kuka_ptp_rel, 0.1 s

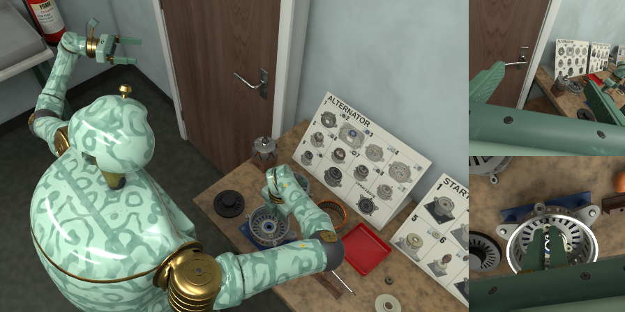R joints 76 24 -102 91 -132 86 46, 435 -95 101, 1 -1 -100, 1 -100 1, 8. L joints -15 59 51 81 -79 94 -87, 383 566 408, 77 -62 -15, -61 -78 12, 110. Torso joints 461. Base. Camera -71 -521 1283, 38 47 -80, 76 -65 -3

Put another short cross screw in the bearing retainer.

R: PTP_REL {A1 -0.19, A2 -0.02, A3 -0.05, A4 -0.07, A5 -0.12, A6 -0.16, A7 0.09}
R: GRIP(0.0)
